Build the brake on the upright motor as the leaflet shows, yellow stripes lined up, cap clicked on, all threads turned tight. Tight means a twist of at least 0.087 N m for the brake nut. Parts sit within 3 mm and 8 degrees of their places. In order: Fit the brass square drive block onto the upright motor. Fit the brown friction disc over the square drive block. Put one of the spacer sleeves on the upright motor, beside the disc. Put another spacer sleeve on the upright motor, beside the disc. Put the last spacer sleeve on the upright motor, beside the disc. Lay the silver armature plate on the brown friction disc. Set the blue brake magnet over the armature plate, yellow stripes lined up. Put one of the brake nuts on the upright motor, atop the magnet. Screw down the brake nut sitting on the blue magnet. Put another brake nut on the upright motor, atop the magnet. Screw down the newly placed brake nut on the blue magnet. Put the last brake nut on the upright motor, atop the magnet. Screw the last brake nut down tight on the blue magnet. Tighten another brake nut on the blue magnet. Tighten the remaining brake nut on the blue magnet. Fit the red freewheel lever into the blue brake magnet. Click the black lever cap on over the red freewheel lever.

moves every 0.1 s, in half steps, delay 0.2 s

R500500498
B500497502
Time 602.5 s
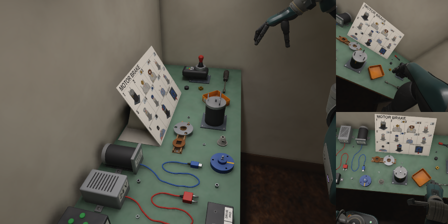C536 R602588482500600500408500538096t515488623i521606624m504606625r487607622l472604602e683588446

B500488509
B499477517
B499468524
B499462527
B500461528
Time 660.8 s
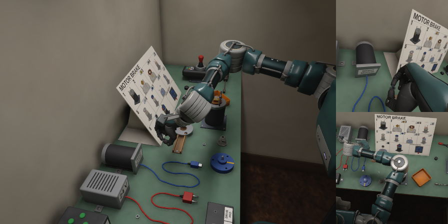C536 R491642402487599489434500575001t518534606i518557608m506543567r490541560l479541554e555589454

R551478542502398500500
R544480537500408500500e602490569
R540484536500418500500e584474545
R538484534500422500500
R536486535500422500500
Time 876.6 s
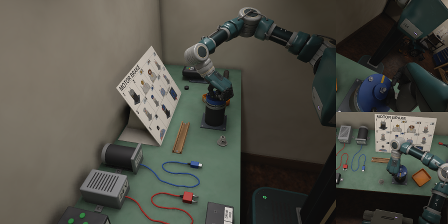C536 R547635451500600499595500468001t517534607i519557608m507543569r491540561l479539555e583574509

R504496501502390500500m500500502r500500502l500500502e481490454
R502498502502392500500t501505500i501495500m500500506r499500505l500500505
R502498500502394500500e494486477
R502500498502418500500l500500503
R502500498500456500500t500502498i500497498
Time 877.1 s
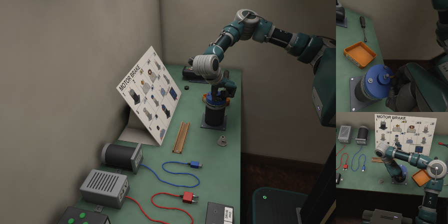C536 R548635452500600499579500561000t517535607i519557608m507543572r490540564l479539558e576573497

R502500498500508500500t500503497i500496497m500500498r500501499l500500499
R502500498500562500500t500504497i501495497m500500497r500501498l501500498e499508504
R501500496500596500500t500505497i501495497m500500497r500500497l501500497
R499500494500608500500t501506497i501494497m500500497r500500497e505512521
R499500494500610500500t501507497m500500497r500500497l500500498
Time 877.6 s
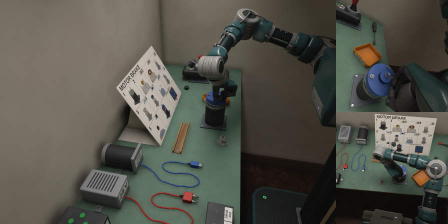C536 R548635452500600499579500561000t517535606i519556608m507543572r490540565l479539558e576573496

R499500496500608500500i501493497m500500497r500500497l500500498e521504543
R499502496500606500500t501508496m500500497r500501498l500501498
R499502496500604502500i501492496r500501498e536500559
R499502496500580500500t501504498i501496498m500500499r500501500
R500500498500540500500t499500500i500499500m500500502r500499501l500499501
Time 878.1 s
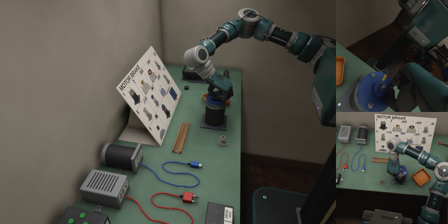C536 R547635451500600500598500478000t517536606i519556608m507543568r490540561l479540555e581574505

Rt500499500i500501500m500500502r500499501l500499501
Rt500498500i500502500
Rt500496501i499503500
Rt500497500i499503500
R504500497t500499500i499503500m500500501r500500501l500500501
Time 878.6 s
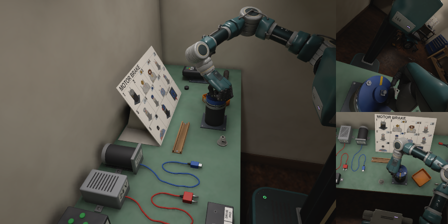C536 R547635451500600500583500445001t517534606i519557608m507543569r490540561l478539555e585574512

R504500497500478500500t500502500i500501500
R504500497500440500500t500502500e474502462
R504500497500408500500
R504498497500396500500m500500502r500500502l501500501e466496441
R504500497500392500500l501500502
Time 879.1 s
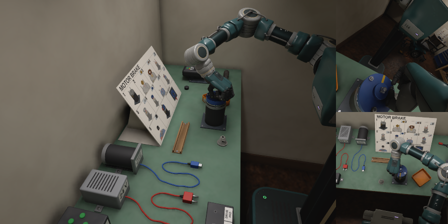C536 R547635452500600499595500470003t517534607i518560608m507543570r490540562l478539556e582575509

R504498499502392500500e481490454
R502500502502392500500t501504500i501495500m499500503r500500503l500500502
R502498500502396500500e495488479
R502498500502418500500t500501500i500495500
R504498499502456500500t500499499i500499499e503482491
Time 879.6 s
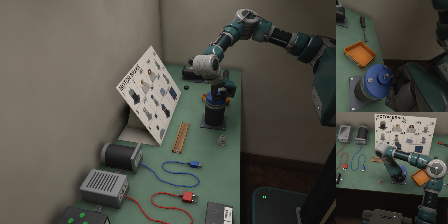C536 R548635452500600499579500562000t517535607i519558608m506543573r490540565l479539559e576573497

R502502498500508500500t500506496i501493496m500500498r500501498l501500499e502478489
R501502496500562500500t501510494i502491494m500500497r500500497l501500497e501488494
R501500496500596500500t501508496i501492496
R499500496500608500500t502510495i502491495m500500497r500500497e506514523
R499502496500610500500m500500497r500500497l500500498
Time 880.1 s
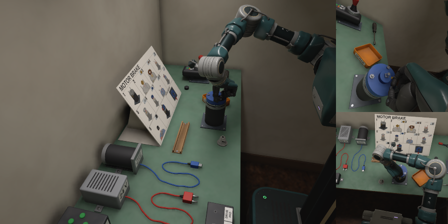C536 R548635452500600500579500561000t517535606i519556607m506543572r490540564l479539557e577569494

R499502496500610502500t503511494i502491495m500500497
R500502498500608502500i501490494m500500497r500501498l500501498
R500502498500604500500e536504561
R500502500500582500500t501506497i500494497m500500499r500500499
R502502500500546500500t499500500i499500500m500500502r500499501l500499501
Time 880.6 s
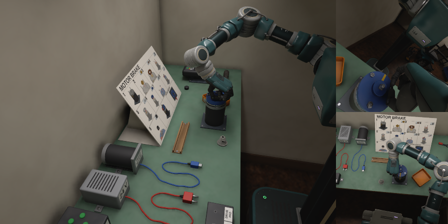C536 R547635451500600500595500469000t517536606i521555607m506543568r490540561l479540555e581573505

R502500500500494500500t500499500i499501500m500500502l500499501
R504502499498438500500t501498500i500502500e474504464
R504502497498402500500t501497501i500502500
R504500497500392500500t500498500e464500439
R504498497500390500500
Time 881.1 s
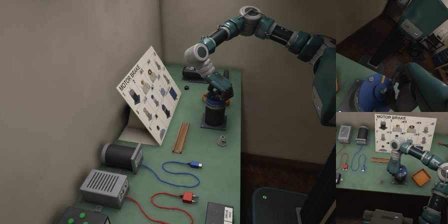C536 R547635452500600499595500469001t517534606i521557607m506543569r491540561l479539555e583573508

R504496499500390502500i500501500e481492456
R504500501502392500500t500505500i498496500m500500505r499501505l500500505e488488465
R502498502502396500500t501505500
R502498498502418500500
R502500498500456500500t500501498i500497498r500500501l501500501e501492496
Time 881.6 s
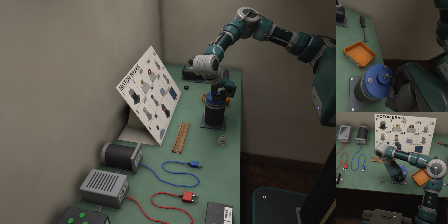C536 R548635452500600499579500562000t517534606i519557608m506543571r490540564l478539557e577571496

R502500498500508500500t501508494i502491494m500501498r500500498l501500498
R501500496500562500500t501515491i503485490m500500497r500500497
R499502496500596500500t502517490i504484489m500500497l501500497e500514512
R499500496500608502500t502516491i503485491m500500497r500500497l501500497
R499502496502610502500t503517490i503484490m500500497r500500497e514510534
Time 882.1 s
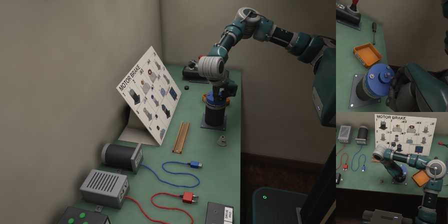C536 R548635452501600499579500561000t517535606i519556607m506543571r490540564l479539558e576571495

R499502496500610500500m500500497l500500498
R499502496500608500500m500500497r500500497l500500498e529504554
R498502498500606500500t503518489m500500497l500500498
R500502498500584500500t502509495i502491495m500500499r500500499l500500499e532498550
R500502498498546500500t500499500i500499500m500500502r500500502l500500501
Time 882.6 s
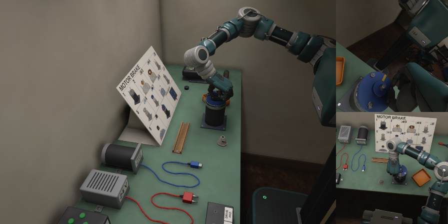C536 R547635451500600500595500470000t517535606i519556608m506543567r490540560l479540554e581573505

R502502498500492500500i499501500r500500502
R502502500500438500500t500498500i499502500e474504462
R502502498500404500500t500497501i499503500
R504500497500394500500t500498500i500502500e467500443
R504498499500392500500t500501500
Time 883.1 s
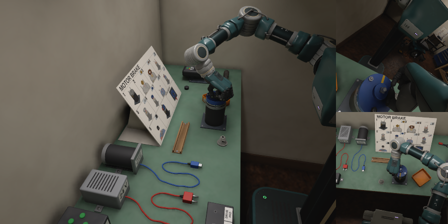C536 R547635451500600499592500461001t517534606i519557608m506543568r490540561l478540555e583573508

R504498501500390500500t500501500e481490456
R504500499502392500500t501505500i500495500m500500506r500500505l500500505
R502498500502396500500t501505500e495488479
R502498498500420500500
R502500500500456500500t501502498i501497498r500501501l501500501
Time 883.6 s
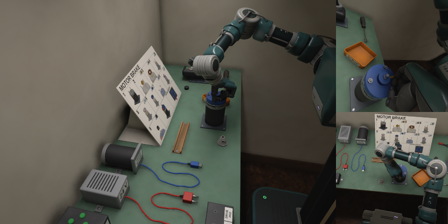C536 R548635452500600499584500554001t517534607i518558608m506543569r490540562l478539556e577572496

R502502498500508500500t500503497i501496497m500500499r500501498l501500498
R501502496500562500500m500500498e498506500
R499500496500596500500t500505497i501495497m500500497r500500497l500500497
R499500496500608500500t501506497i501494497m500500497e505512521
R501500496500608500500r500500498l500500498
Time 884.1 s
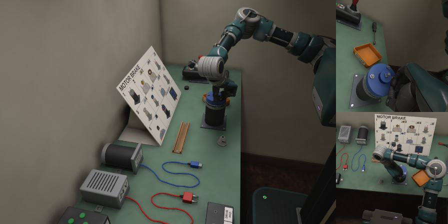C536 R548635452500600499579500561000t517535606i519556608m506543573r490541564l479539558e576571495

R499500494500608502500t502507498i501493497m500500498r500501498e521504543
R499500496500608500500t501507497i501493496
R499500496500604500500t501508497i501492496m500500498l500501499e536500559
R500502498500580500500t501504498i501496498m500500499
R502502498500540500500t501500500i501500500m500500501r500499501l500500501
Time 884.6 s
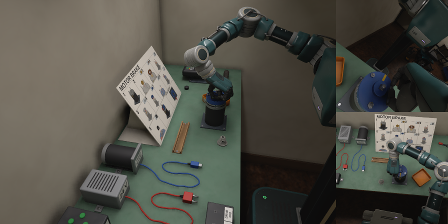C536 R547635451500600500598500478000t517536606i519556608m506543569r490541562l479540556e581573505

R502502498t501499500i500501500l500499501
Rt501498500i500502500
Rt500497500i499503500
R502500498500498502500t500497500i499503500
Ri499504500m500500501r500500501l500500501
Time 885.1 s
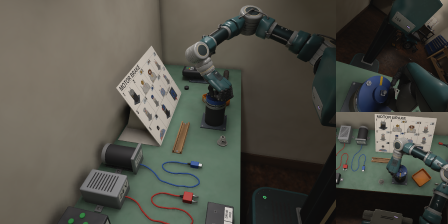C536 R547635451500600499583499445001t517534606i519558608m506543570r490540562l478539556e585573511

Rt501500500m500500502
R504500497499482496500m500500502r500500502l501500502
R504500499496448488500m500500502r500500502e469514460
R502500498496424486500m500500502
R501498496499416492500l500500501e464506441
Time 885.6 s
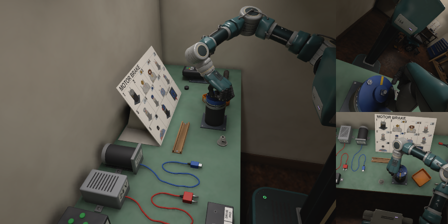C536 R547635451502600499588498453005t517532606i518562608m506543572r490540564l479539558e584574511

R504498497500434498500t500505500i501494499m500500502r500500501l500500501
R504498499500466500500
R502500500t500504500l500500501
Rt500498500i500495500
hold
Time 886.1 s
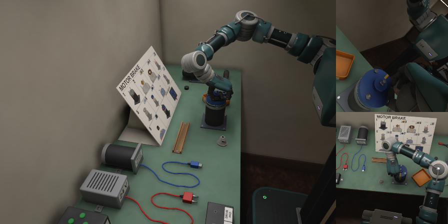C536 R548635451507600499600493504001t517535607i519558608m507543574r490540565l479539559e577575500

Rt501501499i500498499
Rt502509495i502493495m500500497r500500498l500500498
Rt502515491i503488491r500500497l501500497
Rt502516490i503485489m500500497
Rt502517490i503483489m500500497r500500497l501501497
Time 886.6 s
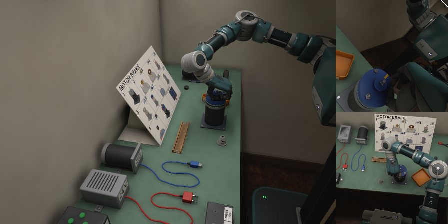C536 R548635451507600499600493504000t517535606i519555608m507543574r490540565l479539559e577575500

Rm500500497r500500497
Rm500500497l500500498
Rm500500497r500500497l500500498
hold
Rm500500497r499501497l500501498
hold
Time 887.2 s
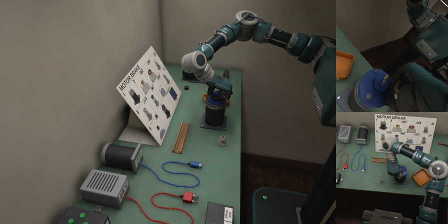C536 R548635451507600499600493504000t517535606i519555608m507543568r491540560l479540554e577575500

Rm500500497l500501498
hold
Rm500501498r500501499
R502502498
hold
Rm500501499r500502499l500501499
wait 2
R502504498502512500500
R502504498502522500500
R502504498500528500500
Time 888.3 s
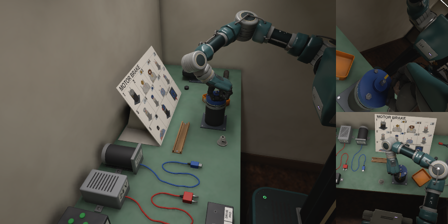C536 R548635451507600499600493504000t517535606i519555608m507545562r490543556l478542551e577575500

R502504498500528500500e508500515
R502504498500528500500
R499504496500528500500
R499504496500528500500
R502504498500528500500
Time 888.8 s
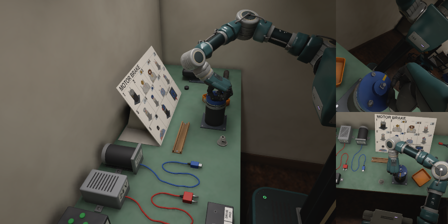C536 R548635451507600499598493482000t516535606i519555608m507545562r490543556l478542551e579575503

R502506498500528500500e511500518
R502506498500528500500
R502504498500528500500
R502504498500526500500t503514493i502487492
R501504496500518500500t501505498i501495498
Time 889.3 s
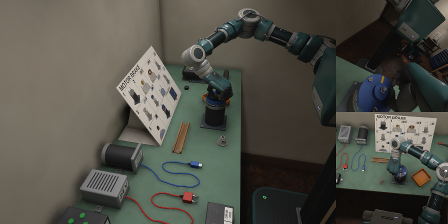C536 R548635451506600497591493458000t516535606i519555608m507545562r490543556l478542551e582575508

R502502498t500499500i500501500
R502502498t500498500
Rt500497500i499502500
Rt500496501i499503500
Rt500497500i499504500
